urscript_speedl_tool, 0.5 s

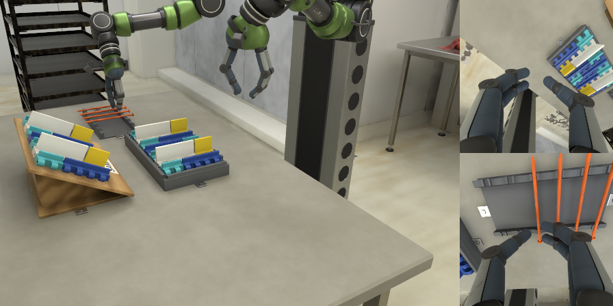R -353 412 1247, 1 100 0, -50 1 86, 15, tips 0 -17 146, 12 15 146, -12 16 146. L 37 251 865, 0 100 0, -93 0 36, 22, tips 0 20 145, 12 -19 147, -12 -19 147. Base. Camera 482, 0 42 91, 100 -1 0

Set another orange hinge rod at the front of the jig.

speedl(in_tool([0.004, 0.003, 0.013, 0.00, 0.00, 0.00]), a=5) # right
rq_move(223) # right
set_thumb([0.000, 0.000, 0.000]) # right
set_index([0.000, 0.000, 0.000]) # right
set_middle([0.000, 0.000, 0.000]) # right
speedl(in_tool([-0.001, -0.001, 0.000, 0.00, 0.00, 0.00]), a=5) # left
rq_move(210) # left
set_thumb([0.000, 0.000, 0.000]) # left
set_index([0.000, 0.000, 0.000]) # left
set_middle([0.000, 0.000, 0.000]) # left
set_base([0.000, 0.000, 0.000])
